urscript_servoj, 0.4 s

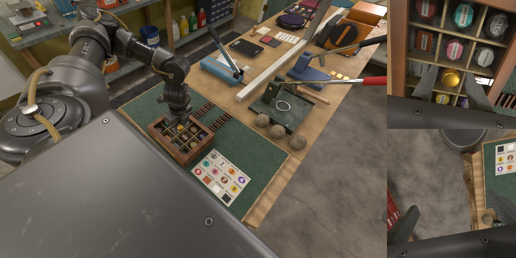R joints 131 36 -88 144 -76 40 -157, 326 -209 415, 0 0 -100, 0 100 0, 110. L joints 86 59 -114 122 -68 -16 58, 379 376 87, 0 0 -100, 100 -5 0, 45. Torso joints 886. Base. Head 42 55. Camera 104 48 691, 42 38 -82, 67 -74 0
servoj([2.2862, 0.6363, -1.5346, 2.5096, -1.3306, 0.7022, -2.7387]) # right
rq_move(0) # right
servoj([1.5000, 1.0299, -1.9851, 2.1338, -1.1804, -0.2777, 1.0067]) # left
rq_move(151) # left
set_torso([0.886])
set_base([0.000, 0.000, 0.0000])
set_head([0.7334, 0.9647])

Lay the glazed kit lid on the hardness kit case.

servoj([2.2871, 0.6373, -1.5338, 2.5115, -1.3298, 0.7030, -2.7371]) # right
servoj([1.5575, 1.0473, -1.9656, 2.1869, -1.2381, -0.2356, 1.0516]) # left
rq_move(144) # left
set_base([0.000, 0.000, 0.0004])
